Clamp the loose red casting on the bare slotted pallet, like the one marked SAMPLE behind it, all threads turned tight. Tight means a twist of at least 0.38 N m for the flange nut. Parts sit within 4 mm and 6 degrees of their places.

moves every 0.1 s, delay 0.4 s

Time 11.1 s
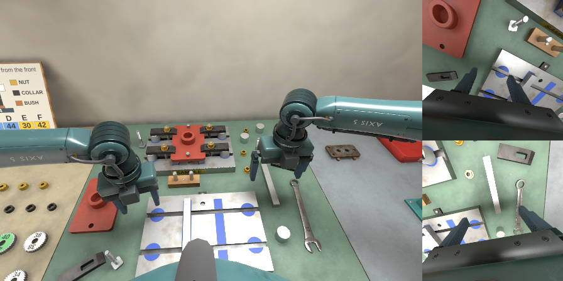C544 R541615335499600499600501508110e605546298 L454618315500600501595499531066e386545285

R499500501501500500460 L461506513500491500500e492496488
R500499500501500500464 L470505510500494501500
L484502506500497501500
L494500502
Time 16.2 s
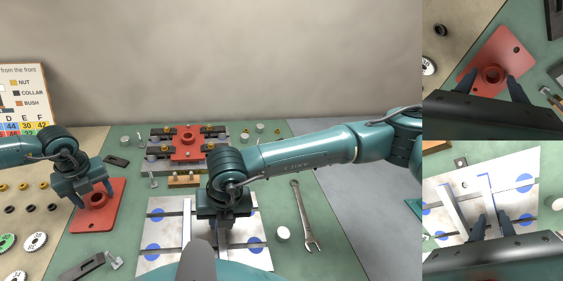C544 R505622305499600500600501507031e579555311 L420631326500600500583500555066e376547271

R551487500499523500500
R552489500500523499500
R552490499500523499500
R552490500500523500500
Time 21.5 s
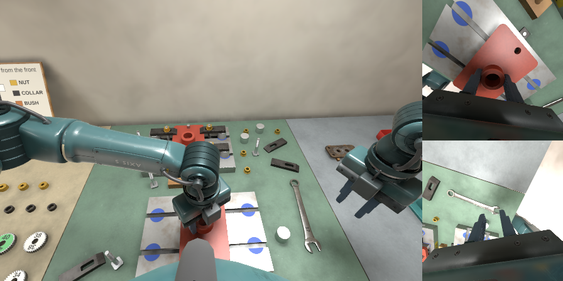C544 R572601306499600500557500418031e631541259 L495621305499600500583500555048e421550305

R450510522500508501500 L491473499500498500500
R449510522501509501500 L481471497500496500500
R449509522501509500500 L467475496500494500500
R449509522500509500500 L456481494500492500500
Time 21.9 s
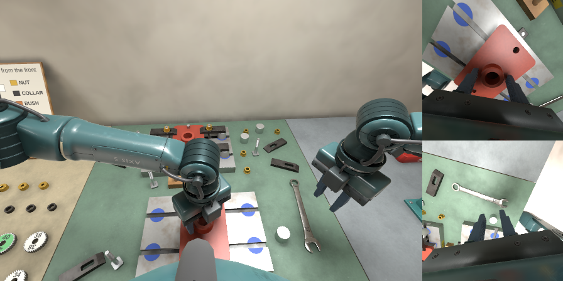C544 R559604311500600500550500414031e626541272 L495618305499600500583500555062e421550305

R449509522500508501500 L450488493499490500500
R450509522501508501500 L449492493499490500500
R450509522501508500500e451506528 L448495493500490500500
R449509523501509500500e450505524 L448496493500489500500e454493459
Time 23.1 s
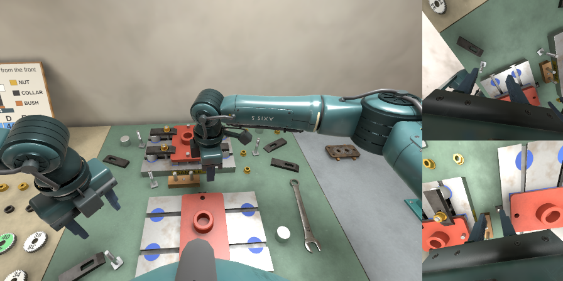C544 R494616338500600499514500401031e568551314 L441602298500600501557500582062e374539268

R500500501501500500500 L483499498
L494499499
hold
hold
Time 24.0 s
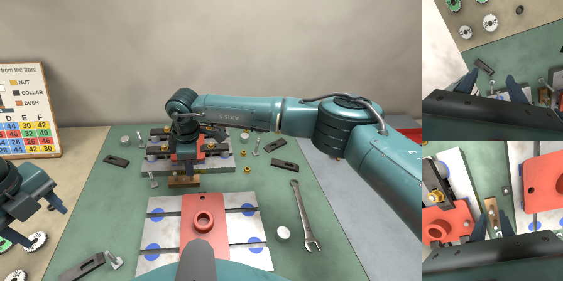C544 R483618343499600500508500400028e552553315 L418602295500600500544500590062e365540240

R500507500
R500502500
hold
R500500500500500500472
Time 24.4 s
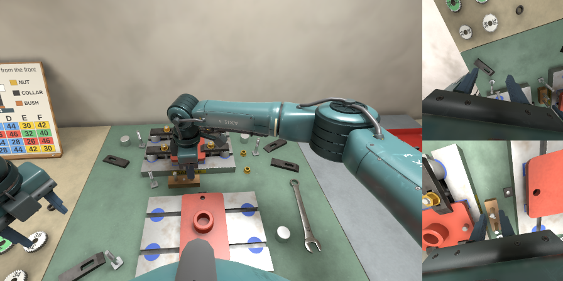C544 R483623344499600500508500400028e552555314 L418601295500600500544500590062e365540241

hold
hold
hold
hold
hold
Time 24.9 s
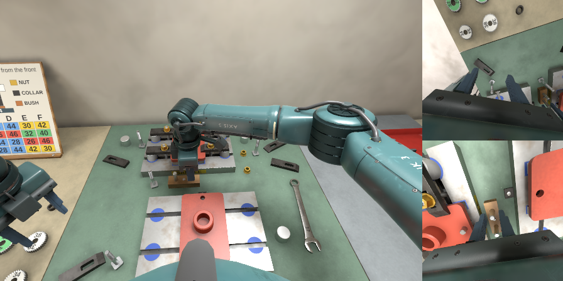C544 R483625344499600500508500400027e551556314 L418601295500600500544500590062e365540241

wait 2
R500489500
R500477499
R502466496 L500500500
R504463490
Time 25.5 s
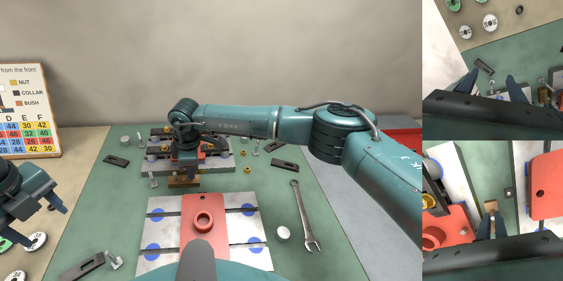C544 R483625344499600500508500400010e551556314 L418601295500600500544500590062e365540241

R510464478
R515470464
R519482457
R519494457
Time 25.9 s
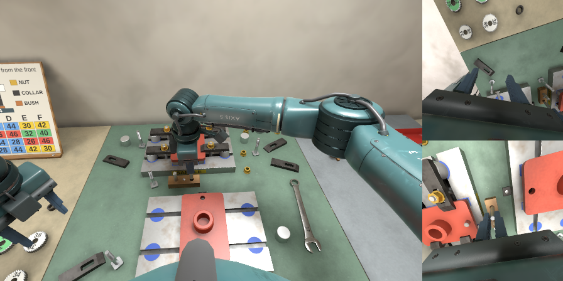C544 R483616343499600500508500400010e553552315 L418601295500600500544500590062e365540241

R513508470
R506516485
R501513496
hold
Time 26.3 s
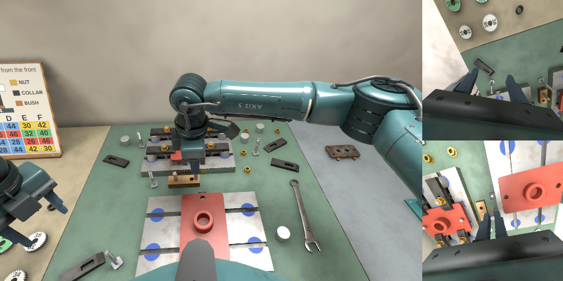C544 R489604330499600501508501400010e564546315 L418602295500600500544500590062e365540241

hold
hold
hold
hold
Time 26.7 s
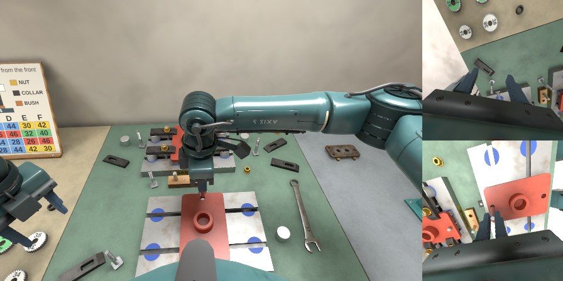C544 R493608322499600500508500400010e568549315 L418602295500600500544500590062e365540241

hold
R500503500
R500507499
R500509499
R500509500
R501510501
R500513500
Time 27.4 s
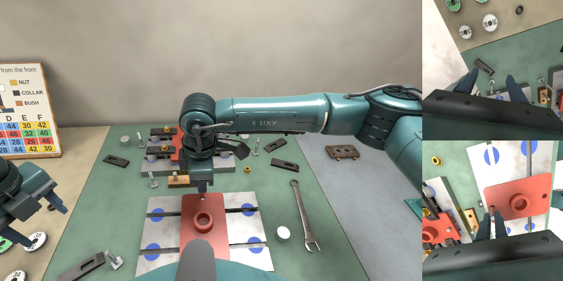C544 R493608322499600500508500400010e568549315 L418602295500600500544500590062e365540241

R500515500
R500514500
R500511500
R500508499
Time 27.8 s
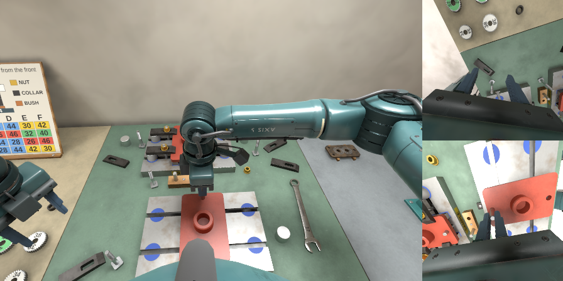C544 R493613322499600500508500400010e568551314 L418602295500600500544500590062e365540241

R500507499
R501508499
R501506499499500500500
hold
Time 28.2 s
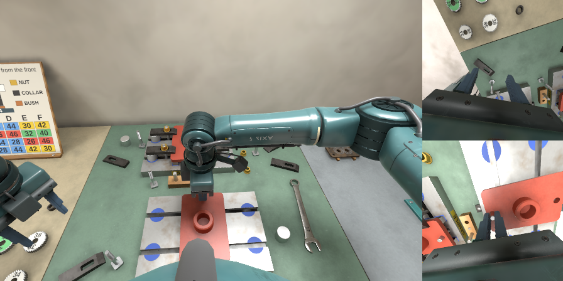C544 R493619322499600500508500400010e568554314 L418602295500600500544500590062e365540241

hold
R500502499500500499515
hold
R501501499499500500500
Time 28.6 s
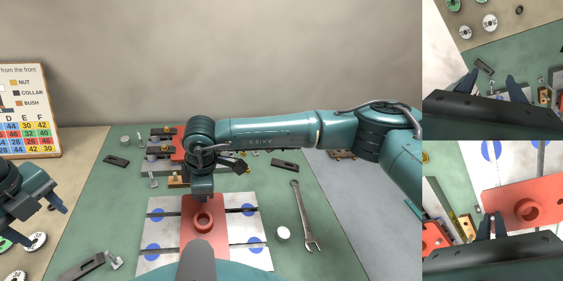C544 R493620322499600500508500400010e568555314 L418602295500600500544500590062e365540241

hold
R500494501500500500503
R499485501501500500500
R495477505
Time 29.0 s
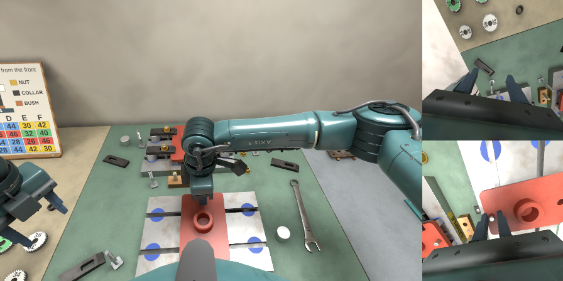C544 R493621322499600500508500400024e567555314 L418602295500600500544500590062e365540241

R487475512
R478483521
R471497527
R469509531
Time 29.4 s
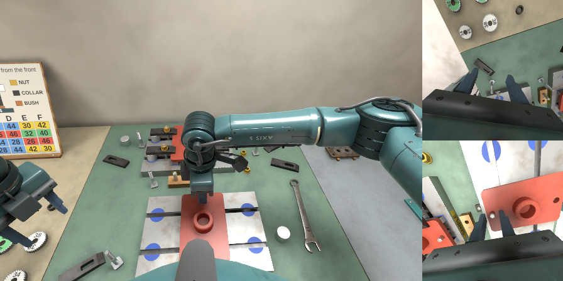C544 R493617322499600500508500400028e568554314 L418602295500600500544500590062e365540241

R469514531
R472515527
R478512522
R486508515
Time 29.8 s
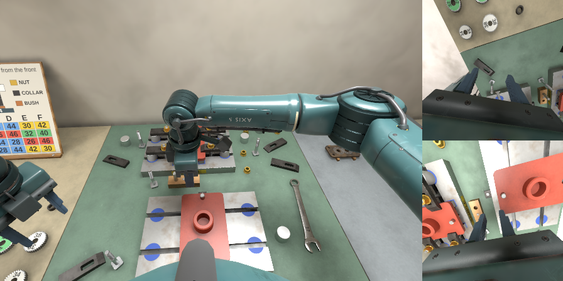C544 R483612331499600499508500400028e559550315 L418601295500600500544500590062e365540241

R494504507
hold
hold
hold
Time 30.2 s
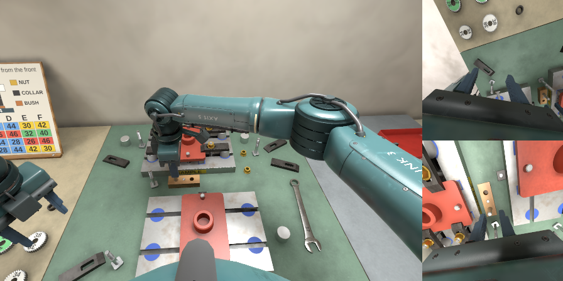C544 R472617342499600499508499400028e543553314 L419602295500600500544500590062e365540241

hold
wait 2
R499508500
R499516501
R500517500
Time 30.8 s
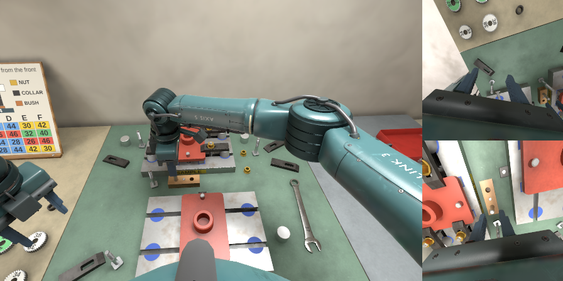C544 R471618343499600500508500400028e540553313 L418602295500600500544500590062e365540241

R500512500
R500507500
hold
hold
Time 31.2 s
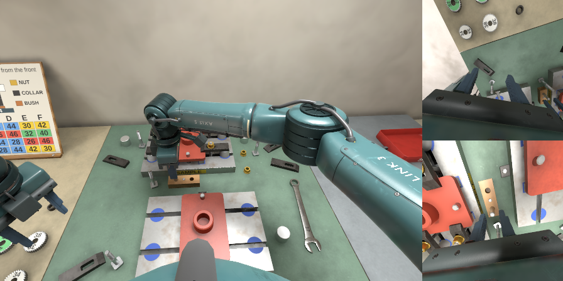C544 R471622343499600500508500400028e540555313 L418602295500600500544500590062e365540241

R500500500500500500472
hold
hold
hold
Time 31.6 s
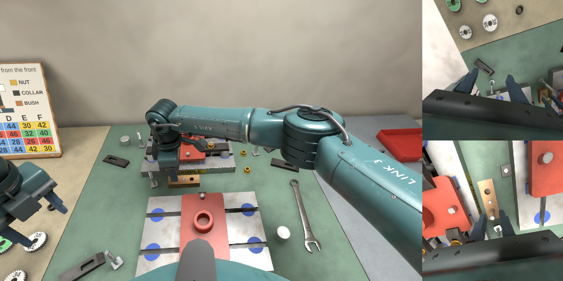C544 R471625343499600500508500400028e539557312 L418602295500600500544500590062e365540241

hold
hold
hold
hold
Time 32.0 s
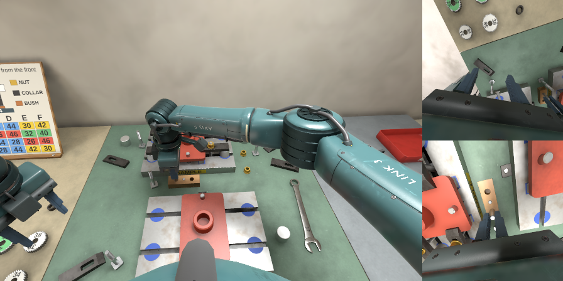C544 R471625343499600500508500400011e539557312 L418602295500600500544500590062e365540241

R500489500
R500477499
R503468493
R506466485
R513468472
R517474460
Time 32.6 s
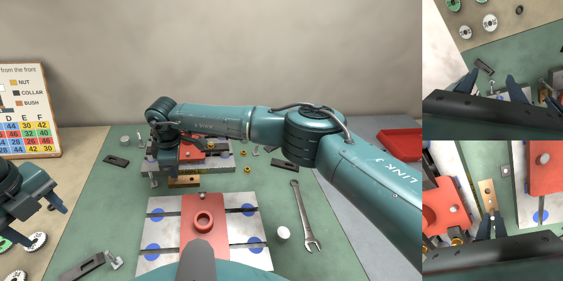C544 R471622343499600500508500400010e539556312 L418602295500600500544500590062e365540241

R520480453
R521484450
R521488449
R522491448
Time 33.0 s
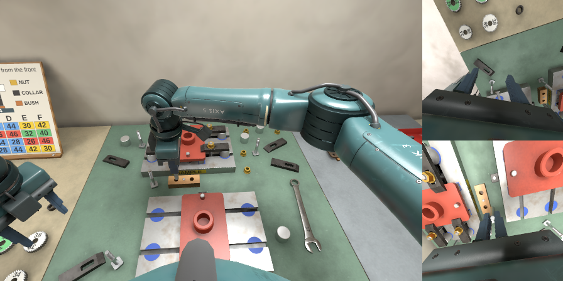C544 R475608334499600501508501400010e547549315 L419602295500600500544500590062e365540241

R522494448
R522497449
R520505451
R518513456
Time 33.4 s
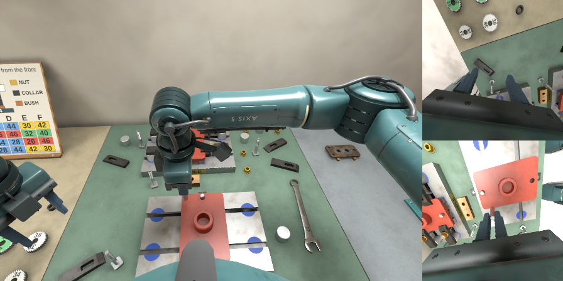C544 R484602313499600501508501400010e559546316 L418602295500600500544500590062e365540241

R512519471
R505519486
R501513496499500500500
hold
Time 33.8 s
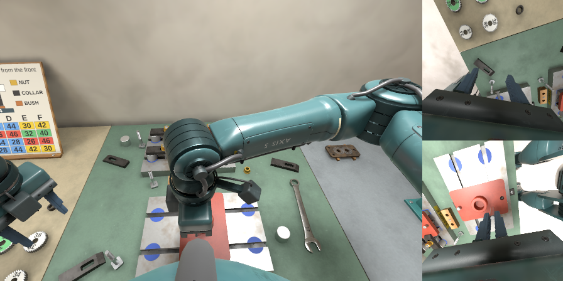C544 R493602292499600500508500400010e565547315 L418601295500600500544500590062e365540241

hold
hold
hold
hold
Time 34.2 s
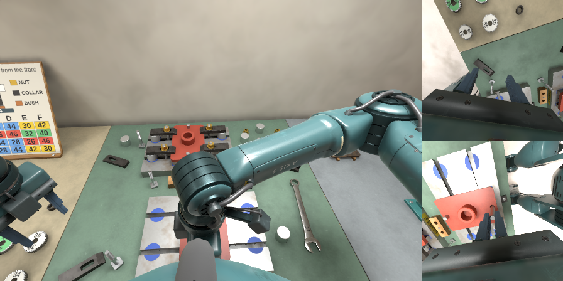C544 R496608287499600499508499400010e566551315 L418602295500600500544500590062e365540241

hold
R500504500
R500508500
R500511501
R500512501
R500515500
R500517500
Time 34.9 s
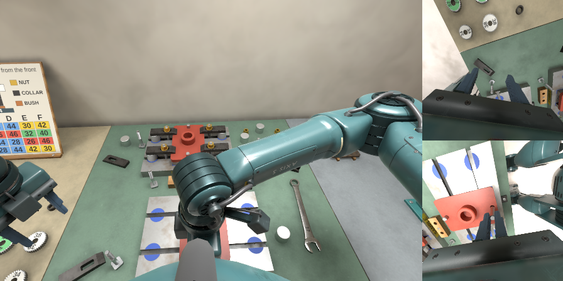C544 R496609287499600499508499400010e566551315 L418602295500600500544500590062e365540241

R500515500
R500511500
R500509500
R500508500
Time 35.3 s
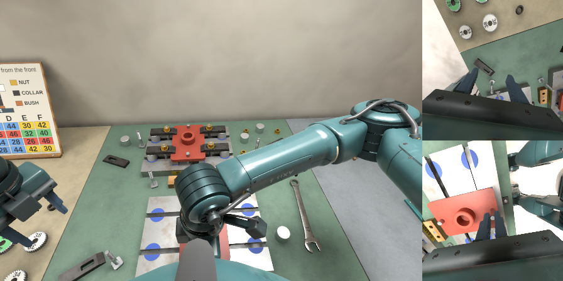C544 R496615287499600499508499400010e566554314 L418602295500600500544500590062e365540241

R500505500
hold
hold
R500500500
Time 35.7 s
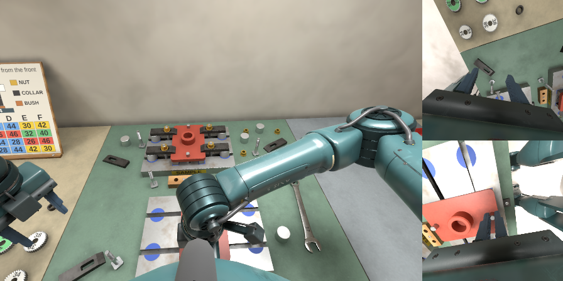C544 R496620287499600499508499400010e566557313 L418602295500600500544500590062e365540241

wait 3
R500500500500500500515 L510504498500503500500
R500498500500500500518 L521509495500506500500
R501489501 L531514492500509500500
R502479505 L537517490500511500500
R509475519 L540518490500513500500
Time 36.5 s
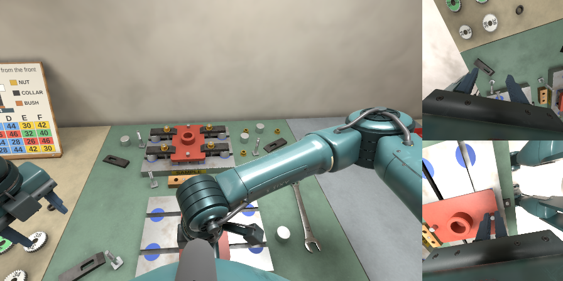C544 R496620287499600499508499400010e566558313 L418602295500600500544500590062e365540241

R517479534 L539518491500512500467
R522486545 L533514492500510500500
R523492548 L524510492500507500500
R523497549 L513505495500504500500e506502514
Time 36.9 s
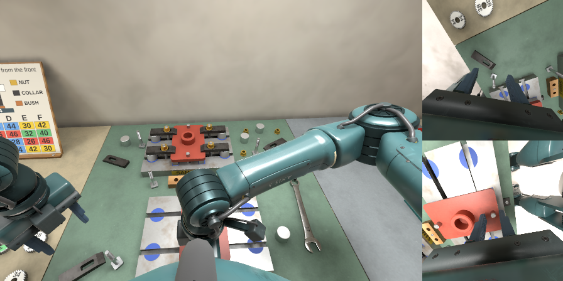C544 R496616288499600499508500400028e567555314 L430607292500600500555500584062e367541251

R523499549501499500500 L504502498e503497506
R524501549 Le500499500
R524502549
R524503549
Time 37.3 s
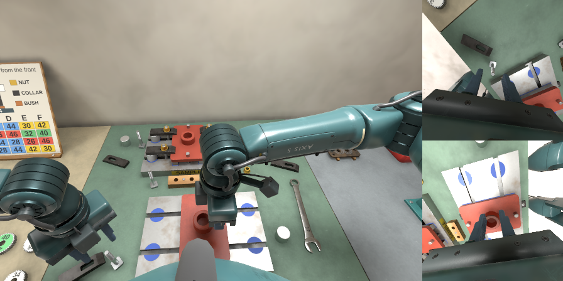C544 R504609305499600499508499400028e579549312 L444613288500600500566500575038e373545265

R524503549
R523503548500499499500
R523504548
R523504549
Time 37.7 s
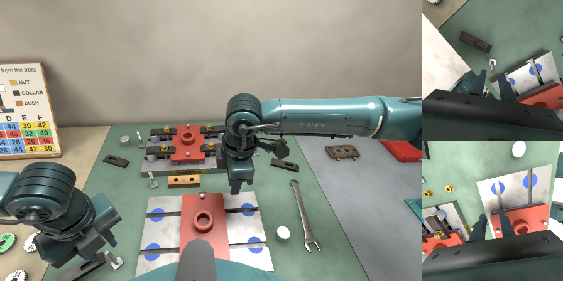C544 R513610326498600500509500400028e587548309 L445614288500600500567500574029e374545267

R523504549
R523503548
R522503547
R519503540501499500500
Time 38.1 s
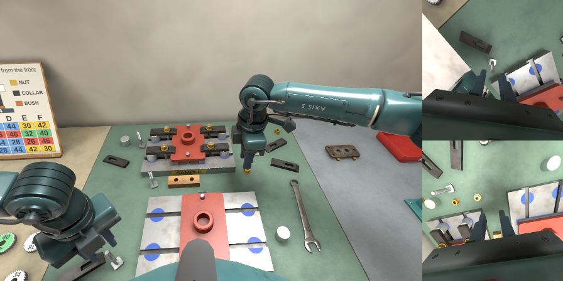C544 R523611347499600500509500400028e588548309 L445614288500600500567500574029e374545267

R514503530
R507501516
R502500506
hold
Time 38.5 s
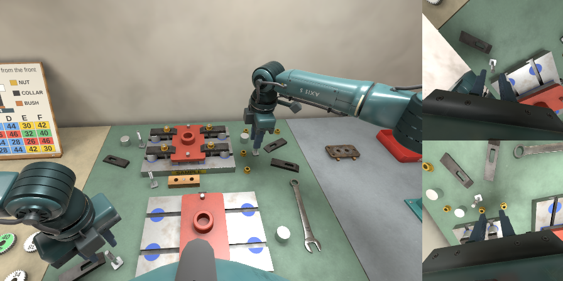C544 R533612368499600500509500400028e582548311 L445614288500600500567500574029e373545267

hold
L500508500
L499516501
L499522500
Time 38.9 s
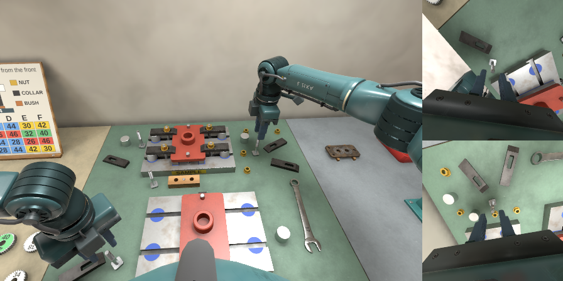C544 R537613376499600500510500401028e577549313 L445614288500600500567500574029e374545267

L500525500
L500526500
L500524500
L500519500
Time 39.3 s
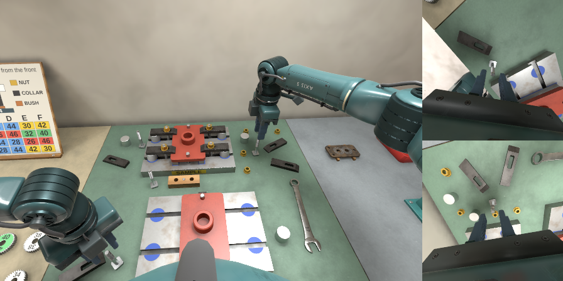C544 R537613376499600501510501401028e577549313 L445618288500600500567500574029e374547267

L500513500
L500506500
hold
hold
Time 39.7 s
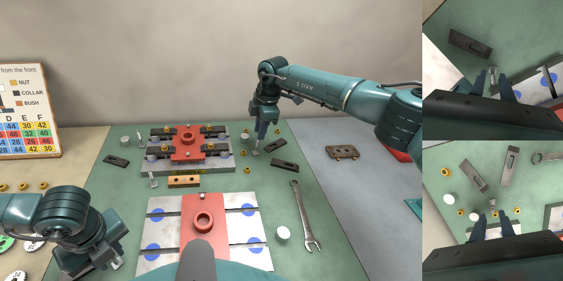C544 R536613376499600501510501401028e577549313 L445629288500600500567500574029e375552268

L500500500500500500472
hold
hold
hold
hold
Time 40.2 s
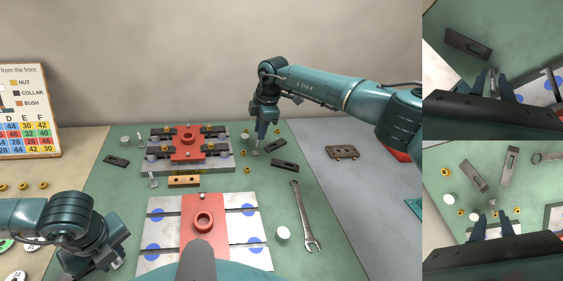C544 R536613376499600501510501401028e577549313 L445631288500600500567500574029e375553268

hold
hold
hold
L500490500e499492501
